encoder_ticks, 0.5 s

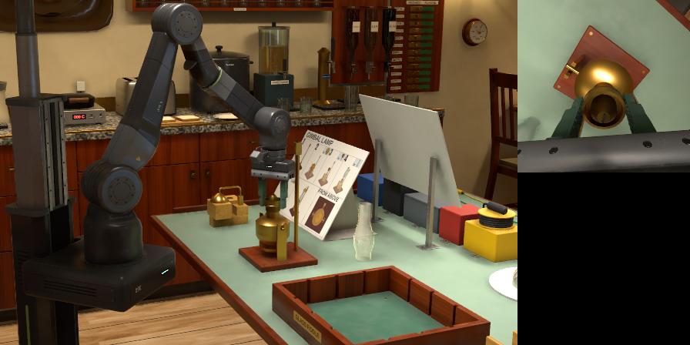R joints -58 33 95 0 52 153, 354 342 966, 0 0 -100, -100 9 0, 51. Torso joints 481. Base. Camera 1082 -1540 1514, -37 90 -22, 92 38 1
1392,2421,3130,2046,2639,3785,51,481,0,0,2048

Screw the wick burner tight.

1393,2421,3128,2046,2642,3649,66,481,0,0,2048
